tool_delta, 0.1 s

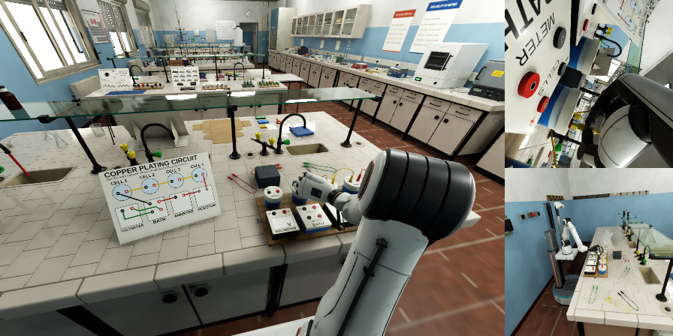R 255 566 682, 15 30 94, -98 -6 18, 0, tips 25 52 154, 27 78 157, 10 64 89, -15 61 79, -31 59 72. Base. Camera 1599, 0 58 81, 100 0 0

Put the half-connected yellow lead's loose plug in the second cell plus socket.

R503500501t501508496i501492496m500500500r500500500l501500500 B500500500
